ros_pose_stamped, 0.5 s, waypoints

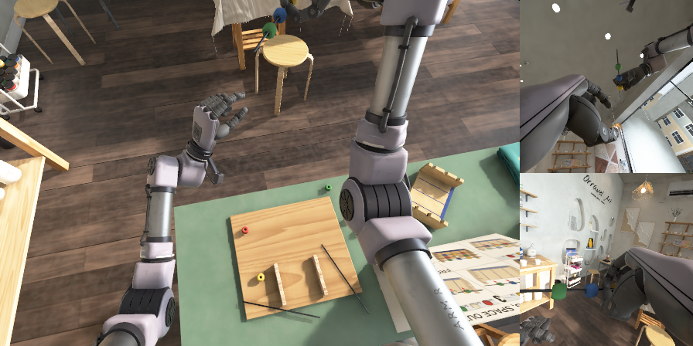R 679 -42 530, 9 66 -75, 76 44 48, 0, tips 15 39 108, 21 51 109, 5 44 68, -12 41 59, -27 39 54. L 622 47 344, 65 -76 9, -6 -16 -98, 23, tips 15 -20 124, 23 -73 126, 5 -44 74, -11 -40 66, -27 -38 59. Base. Head 0 65. Camera 221 0 806, 43 0 -90, 0 -100 0
right_pose: {position: {x: 0.6790, y: -0.0421, z: 0.5295}, orientation: {x: -0.408, y: -0.842, z: -0.337, w: 0.108}}
right_gripper: {position: 0.0000}
right_thumb: {thumb_x: 0.0152, thumb_y: 0.0386, thumb_z: 0.1080}
right_index: {index_x: 0.0212, index_y: 0.0506, index_z: 0.1094}
right_middle: {middle_x: 0.0050, middle_y: 0.0437, middle_z: 0.0676}
right_ring: {ring_x: -0.0115, ring_y: 0.0409, ring_z: 0.0594}
right_little: {little_x: -0.0274, little_y: 0.0387, little_z: 0.0543}
left_pose: {position: {x: 0.6221, y: 0.0465, z: 0.3439}, orientation: {x: -0.281, y: 0.614, z: -0.710, w: 0.203}}
left_gripper: {position: 0.0231}
left_thumb: {thumb_x: 0.0146, thumb_y: -0.0200, thumb_z: 0.1242}
left_index: {index_x: 0.0228, index_y: -0.0727, index_z: 0.1257}
left_middle: {middle_x: 0.0050, middle_y: -0.0436, middle_z: 0.0739}
left_ring: {ring_x: -0.0113, ring_y: -0.0401, ring_z: 0.0659}
left_little: {little_x: -0.0271, little_y: -0.0378, little_z: 0.0594}
base: {forward: 0.0000, left: 0.0000, turn_left: 0.000}
head: {pan: 0.000, tilt: 1.128}

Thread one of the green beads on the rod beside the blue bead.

right_pose: {position: {x: 0.6430, y: -0.1220, z: 0.4983}, orientation: {x: -0.548, y: -0.769, z: -0.323, w: 0.057}}
right_thumb: {thumb_x: 0.0172, thumb_y: 0.0441, thumb_z: 0.1045}
right_index: {index_x: 0.0212, index_y: 0.0478, index_z: 0.1080}
right_middle: {middle_x: 0.0050, middle_y: 0.0437, middle_z: 0.0686}
right_ring: {ring_x: -0.0115, ring_y: 0.0409, ring_z: 0.0604}
right_little: {little_x: -0.0274, little_y: 0.0387, little_z: 0.0553}
left_pose: {position: {x: 0.6217, y: 0.0462, z: 0.3437}, orientation: {x: -0.281, y: 0.614, z: -0.710, w: 0.203}}
left_gripper: {position: 0.0236}
left_thumb: {thumb_x: 0.0145, thumb_y: -0.0202, thumb_z: 0.1242}
left_index: {index_x: 0.0227, index_y: -0.0728, index_z: 0.1257}
left_middle: {middle_x: 0.0050, middle_y: -0.0432, middle_z: 0.0735}
left_ring: {ring_x: -0.0113, ring_y: -0.0401, ring_z: 0.0660}
left_little: {little_x: -0.0273, little_y: -0.0376, little_z: 0.0589}
